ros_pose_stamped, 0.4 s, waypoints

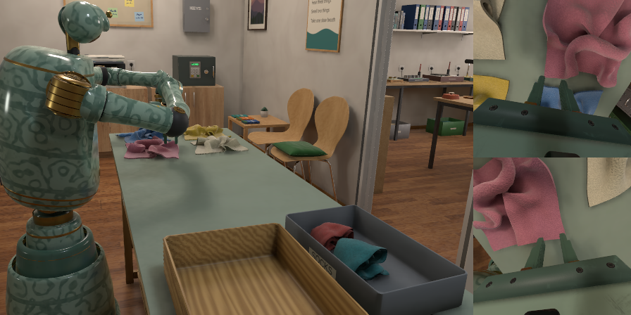R 431 144 73, 3 19 -98, 97 -22 -2, 30. L 440 371 69, 0 -9 -100, -100 0 0, 30. Base. Camera 148 -1454 469, 32 91 -28, 95 -32 2
right_pose: {position: {x: 0.4310, y: 0.1440, z: 0.0731}, orientation: {x: -0.779, y: -0.619, z: -0.068, w: 0.065}}
right_gripper: {position: 0.0301}
left_pose: {position: {x: 0.4405, y: 0.3714, z: 0.0694}, orientation: {x: 0.707, y: -0.706, z: 0.030, w: 0.031}}
left_gripper: {position: 0.0296}
base: {forward: 0.0000, left: 0.0000, turn_left: 0.000}

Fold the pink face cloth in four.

right_pose: {position: {x: 0.4345, y: 0.1473, z: 0.0456}, orientation: {x: -0.774, y: -0.628, z: -0.055, w: 0.056}}
left_pose: {position: {x: 0.4365, y: 0.3636, z: 0.0424}, orientation: {x: 0.699, y: -0.715, z: 0.024, w: 0.025}}
base: {forward: 0.0000, left: 0.0002, turn_left: 0.000}
